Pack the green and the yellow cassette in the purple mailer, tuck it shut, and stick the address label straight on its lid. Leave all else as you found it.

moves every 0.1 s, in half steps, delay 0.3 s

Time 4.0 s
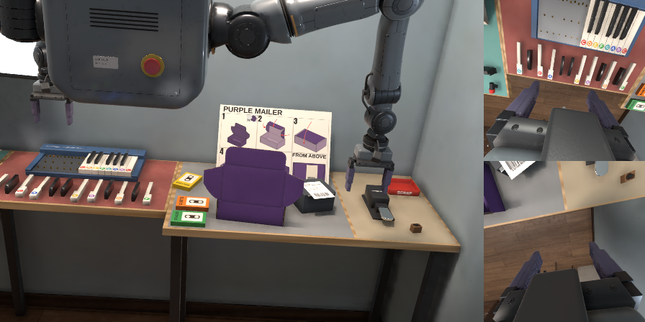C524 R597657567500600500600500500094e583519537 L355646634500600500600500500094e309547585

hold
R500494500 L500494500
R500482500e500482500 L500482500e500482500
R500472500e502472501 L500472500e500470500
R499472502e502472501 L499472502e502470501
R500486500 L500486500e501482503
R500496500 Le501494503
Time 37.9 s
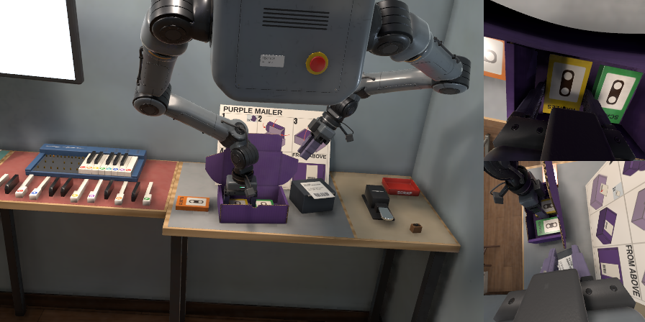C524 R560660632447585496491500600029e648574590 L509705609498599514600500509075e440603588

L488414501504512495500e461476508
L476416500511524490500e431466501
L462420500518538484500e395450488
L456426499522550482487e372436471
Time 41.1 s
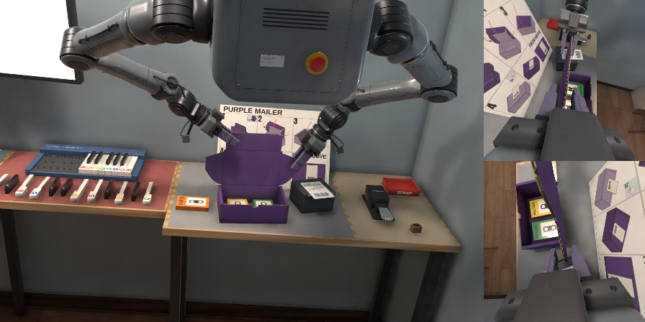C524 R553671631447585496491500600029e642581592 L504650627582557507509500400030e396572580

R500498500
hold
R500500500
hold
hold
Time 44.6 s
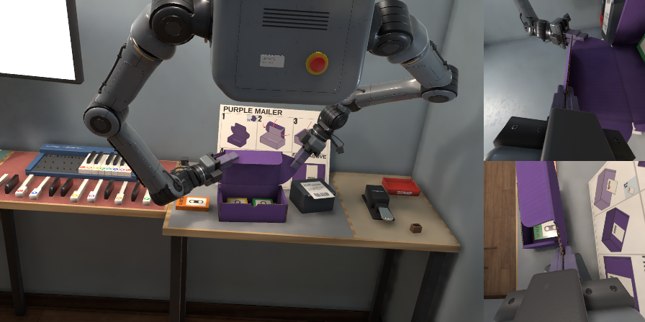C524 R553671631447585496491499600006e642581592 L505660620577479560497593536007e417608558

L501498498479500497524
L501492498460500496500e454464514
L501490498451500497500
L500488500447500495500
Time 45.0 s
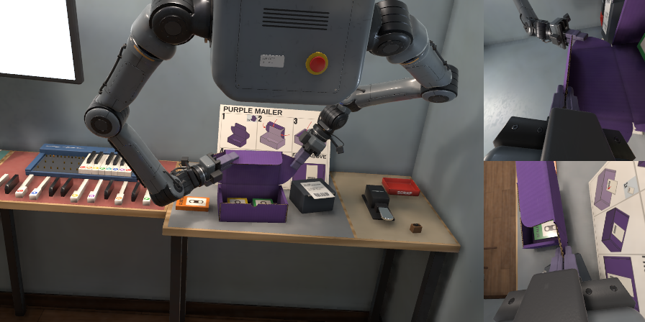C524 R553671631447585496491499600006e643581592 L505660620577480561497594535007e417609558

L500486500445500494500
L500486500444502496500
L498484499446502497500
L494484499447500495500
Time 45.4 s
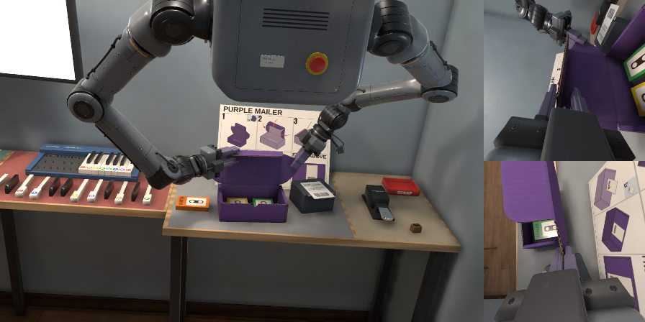C524 R553671631447585496491500600006e643581592 L505657620576502565501600497031e406600560

L481480493447500495500e458440505
L468472487447502495500e452428499
L454466485446500497500e450420490
L449470487445500499500
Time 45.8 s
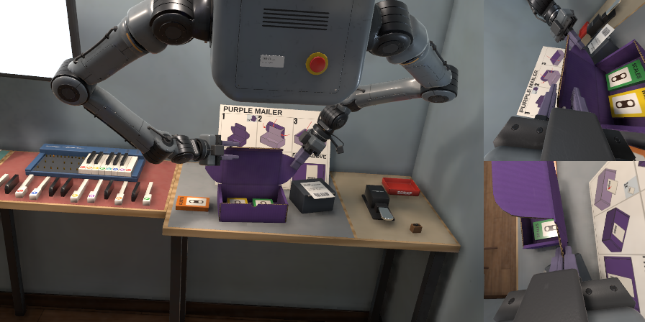C524 R553671631447585496491500600006e642581592 L504654619577525559504590457031e397589561

L453494502446496508500
L458522518445492518500
L460536523443490522500
L459538525445490523500
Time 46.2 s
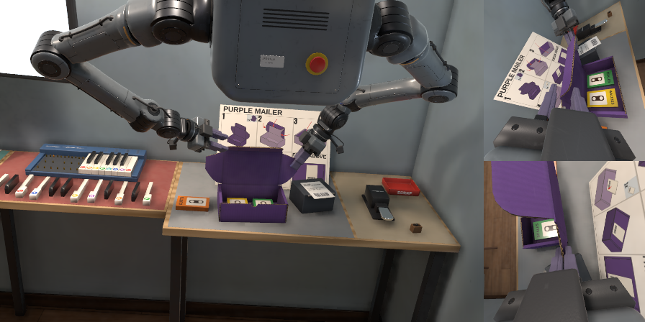C524 R553671631447585496491500600006e642581592 L494648617577546545506565424031e386572559

L458538522444490525500
L461536521444490525500
L474534519456492519500e534494569
L491536514469494514500e534504558
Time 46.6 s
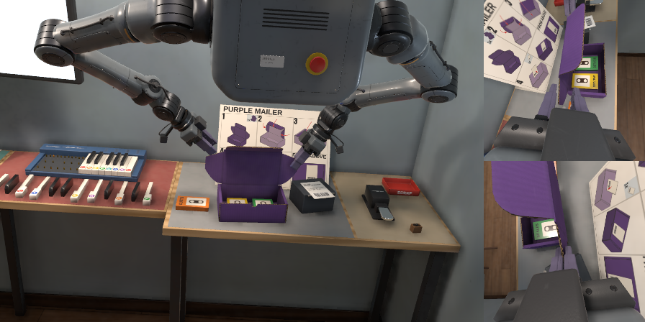C524 R553671631447585496491500600006e642581592 L485655621564572525505529404031e386566565

L507540508483498508500
L521540503
L524538500
L522532501500500500470
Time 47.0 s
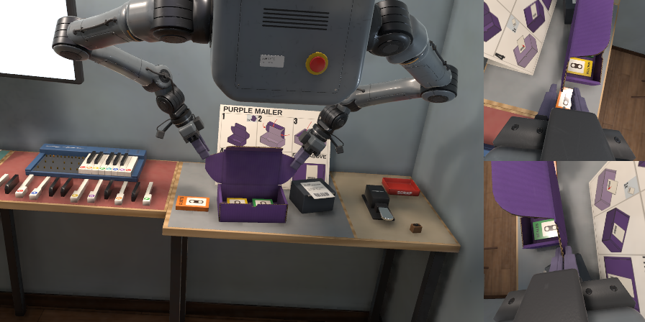C524 R553671631447585496491500600006e642581592 L481664625553585505509500400031e394567580

L513520501
hold
hold
hold
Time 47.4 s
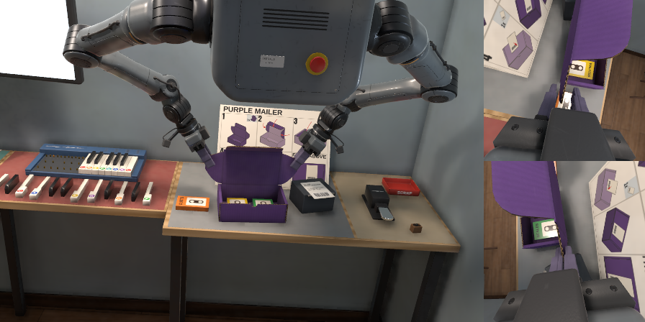C524 R553671631447585496491500600006e642581592 L485671625553585504509500400031e398571583

hold
hold
hold
hold
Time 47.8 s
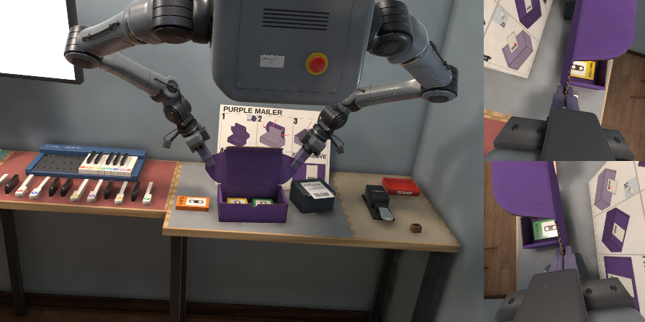C524 R553671631447585496491500600006e642581592 L485671625553585504509500400006e398571583

hold
R501500494500514500500 L501500494502486501500
R499500488502530501500 L501500487502470501500
R500500482504540502500 L504502482503460499500
R498500481504546502500 L506500483504454500500
R494502480504552502500e521504459 L509500480505448498500
R491502478505558503500 L513502477505442498500e495524464
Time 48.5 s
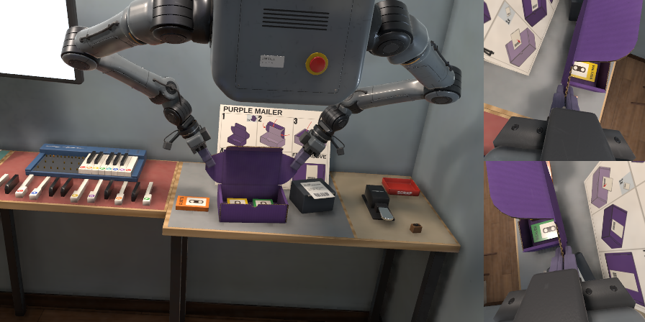C524 R553671630447585502502499600006e645581588 L485671624552585511520501402006e396572580

R487502476507560503500 L518502480508440497500e503532470
R482504476509562504500 L521504479511438496500e513546473
R482504476510560507500 L523504480511440494500
R482506478512558508500 L522506482511442494500
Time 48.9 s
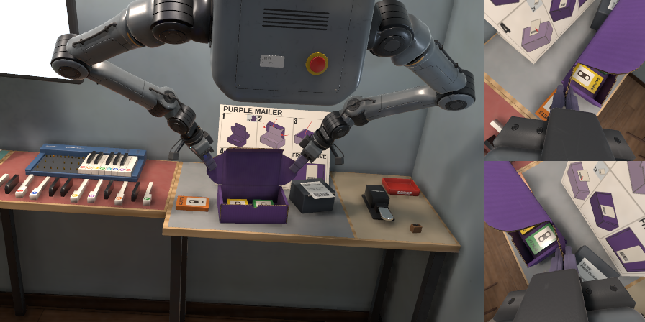C524 R553671625453584528546496589006e650583576 L486671619542584536561504421006e394578569

R482506483512556508500 L522506486511444494500e552582469
R482506483512552508500e441582437 L520506485511448494500e570594460
R484508483512550508500e425590420 L519508487514452493500e588600453
R485510484514548509500e413584430 L518512486516452494500e603596456
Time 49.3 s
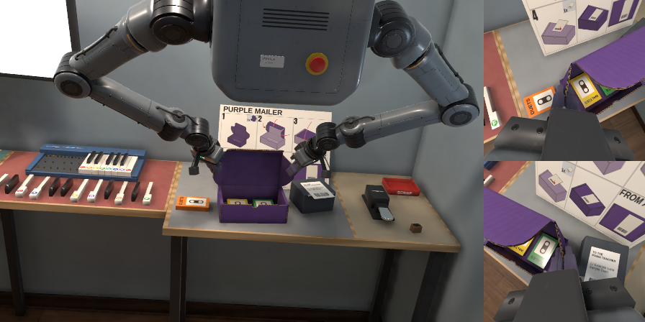C524 R549672620467578553580494559006e645595566 L491672615523578558590506456006e401592563

R487512485518544509500e412570447 L518514486519456493500e607584451
R489512486522540510500 L518514486520460494500e601570437
R489514486522532510500 L513516486524468496500e585552432
R491514487523522508500e442530459 L510516487524478496500e567534438
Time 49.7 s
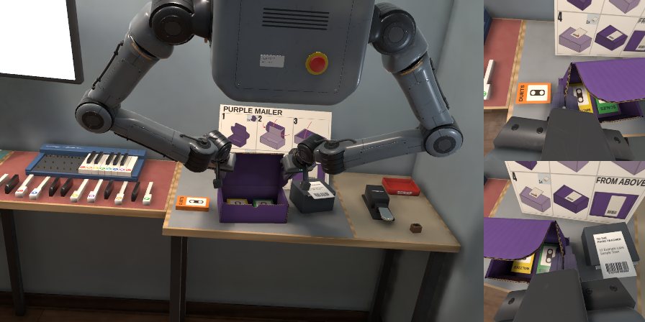C524 R546674617484571569597497525006e629611552 L494673612504571571600502492006e420612553

R494514490523514507500e453522454 L508516488525486499500e550524446
R495514491524510505500e461514451 L507516490525492499500e543516452
R498512490525504503500e469508454 L505516489524496500500e534510456
R498512490523500502500e475504459 L502516490523500502500e529506461
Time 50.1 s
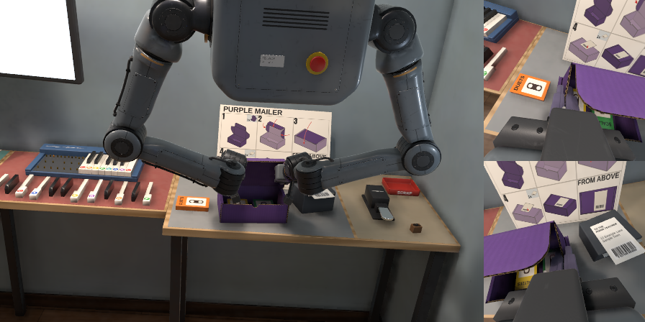C524 R544677614495557582600503504006e616618543 L496676610490557582599497513006e435620539

R500514491522498501500e477504465 L504516491521502503500e526506464
R502514492520498500500e480504477 L503516493518504504500e526504468
R501512494519496498500e482504487 L503516495517506506500e524502474
R502510496517496497500e482502487 L501516494517506506500e525502481
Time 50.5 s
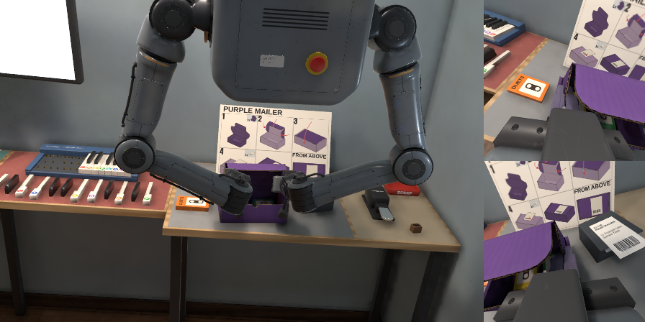C524 R544679612496543590600504502006e611619535 L497679608488543590599495516006e440622532

R502510496514496498500e482502487 L500514496515504505500e522502486
R502510496512496497500e484502488 L502514496513506506500e520502490
R504508497511494496500e487502490 L502512496510506507500e516502490
R502508496511494496500e489502490 L502510496508506506500e513502491
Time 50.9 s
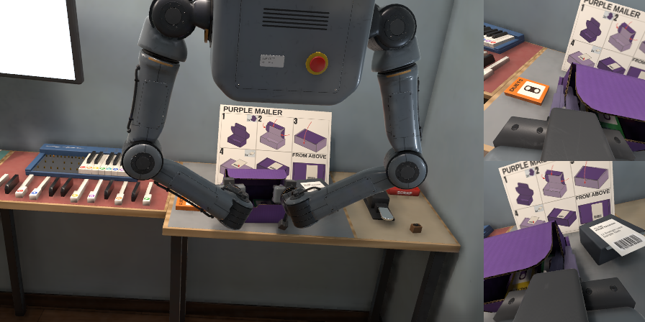C524 R544682611494529596600503505006e607620531 L497682606489529595599497513006e445622527

L504508497505504504500e510502494
hold
hold
R500500500501500498500 L500500500500500500500
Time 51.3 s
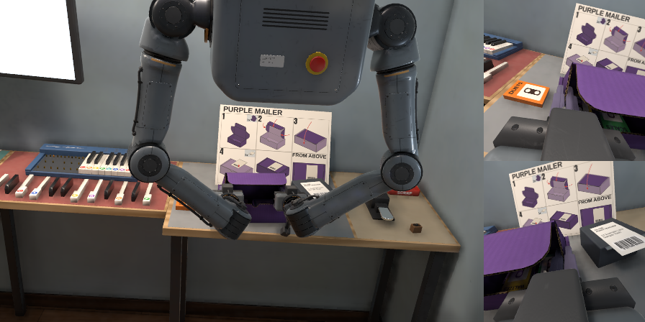C524 R545684610491519598600500509006e603621529 L496684606491519598600500509006e449623524

hold
R500500500500500500500
hold
hold
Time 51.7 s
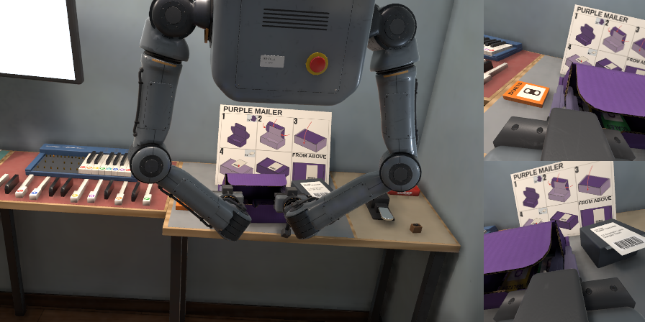C524 R545684610491519598600499509006e603621529 L496684606491519598600500509006e449623524

L500500500500500500514
hold
hold
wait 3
L501498487
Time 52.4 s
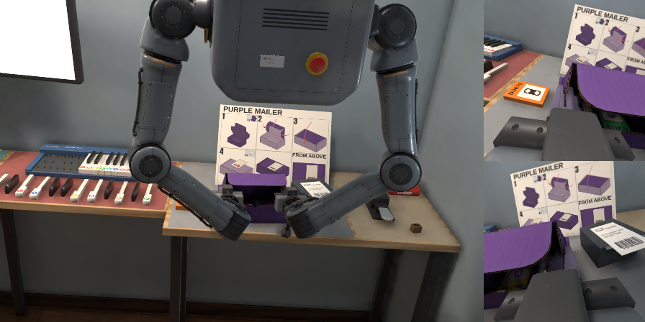C524 R545684610491519598600499509006e603621529 L496684606491519598600500509020e449623524

L505496467500502500500e501496470
L499492451e495490449
L487484448e486484440
L470472461497500501500e465478439
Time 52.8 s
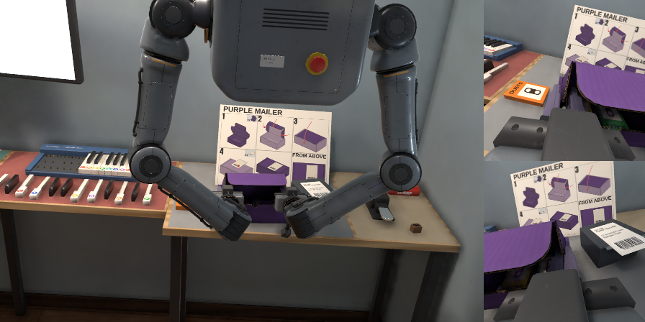C524 R545684610491519598600499509006e603621529 L497683604492519598600500509020e449623523

L444464483493500501500e437468442
L427466514480500500510e414464462
L428480546460500496500
L445490565445500494519
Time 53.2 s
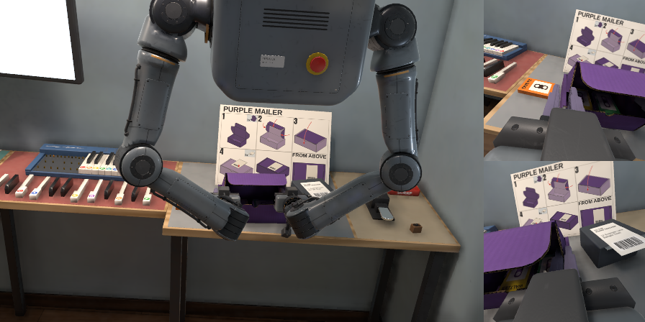C524 R545684610491519598600499509006e603621529 L490678594492522597600501508020e441617508

L465494570439500493500
L488498563439500493509
L509502557439500493500
L532506550438500495508
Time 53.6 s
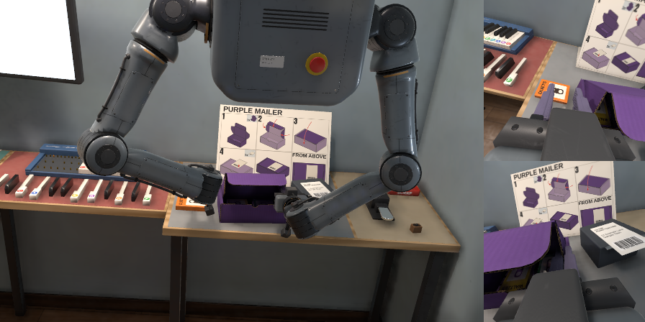C524 R545684610491519598600499509006e603621529 L478675605493552585600500508039e426612509

L555508548438498495500
L573510541438498495508
L590510534443500495500
L596510525449500496505
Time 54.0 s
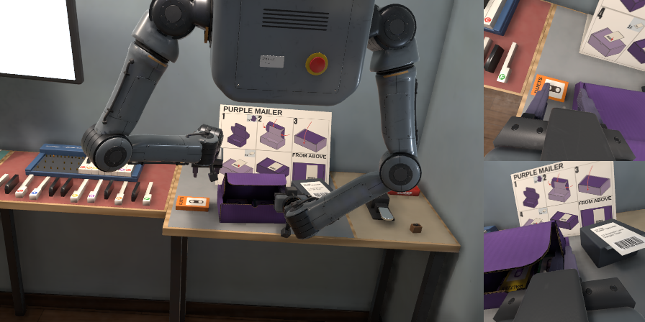C524 R545684610491519598600499509006e603621529 L482675617495584553600500508056e425615522

L592510521456500495500
L575510513467500495500
L551512500477500498500
L527516490487500500500
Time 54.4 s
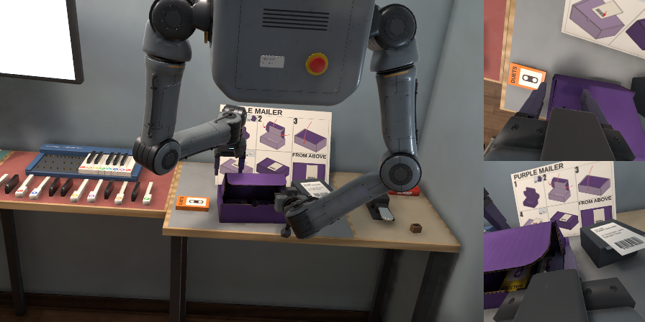C524 R545684610491519598600499509006e603621529 L504678625499599511600500509069e458624543

L510520483
R501500498500500500514 L503518484
hold
R500500500
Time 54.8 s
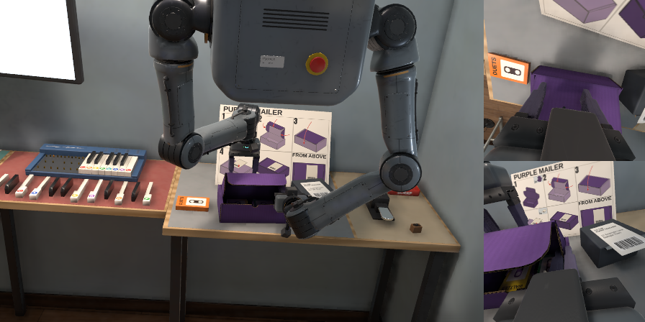C524 R545684610491519598600499509006e603621529 L511681624500600500600500508069e466624547

L500506496500500500500
hold
hold
R502498486
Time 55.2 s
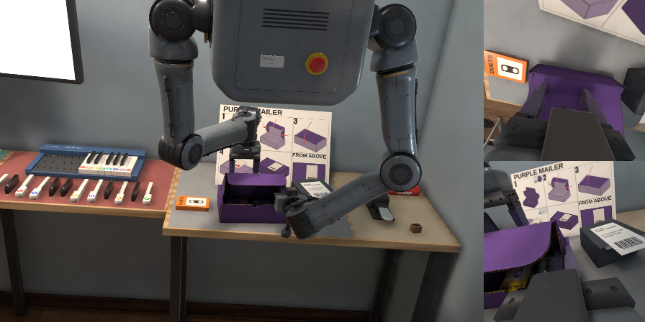C524 R545684610491519598600499509020e603621529 L511682623500600500600500509068e466624546

R504494464e503490466
R510486450e512484455
R524478449e528480460
R539468463500498496500e552474469 L500506496
